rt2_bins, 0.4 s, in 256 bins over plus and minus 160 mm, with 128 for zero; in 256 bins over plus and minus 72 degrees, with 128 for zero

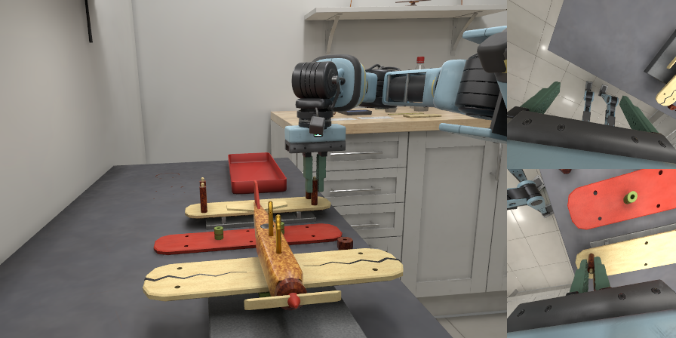R 318 -435 69, 0 0 -100, 97 -24 0, 12. L 444 169 202, 0 0 -100, 0 -100 0, 110. Base. Camera 713 254 288, -35 -91 -22, -93 36 -3

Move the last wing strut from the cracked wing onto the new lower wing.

0 128 128 128 128 128 128 200 128 128 128 128 128 128 0 128 128 128
